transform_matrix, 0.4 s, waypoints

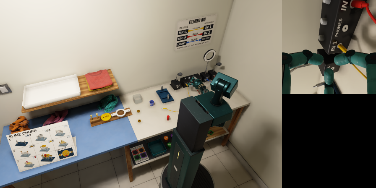R 345 652 903, -12 88 -46, -34 -47 -81, 24, tips 0 -21 137, 17 10 136, -18 10 136. Base. Camera -690 -606 2196, 27 69 -68, 92 -38 -2
matrix: 0.932 -0.343 -0.118 0.345 -0.064 -0.475 0.878 0.652 -0.357 -0.810 -0.464 0.903; gripper: 0.024; thumb: 0.000 -0.021 0.137; index: 0.017 0.010 0.136; middle: -0.018 0.010 0.136
base: 0.000 0.000 0.000

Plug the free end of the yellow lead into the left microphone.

matrix: 0.645 -0.749 -0.150 0.341 -0.068 -0.253 0.965 0.655 -0.761 -0.612 -0.214 0.927; middle: -0.017 0.010 0.137
base: 0.000 0.000 0.001
